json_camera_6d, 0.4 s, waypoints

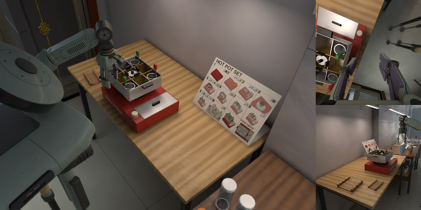R -218 -117 1228, 0 74 68, -52 58 -63, 60. Base. Camera 1080, 0 -73 -68
{"arm": {"position": [-0.218, -0.117, 1.228], "rotation": [0.855, 0.354, -0.378, -0.518, 0.578, -0.630], "gripper": 0.060}, "base": [0.000, 0.000, 0.000]}

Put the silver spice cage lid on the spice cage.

{"done": true}
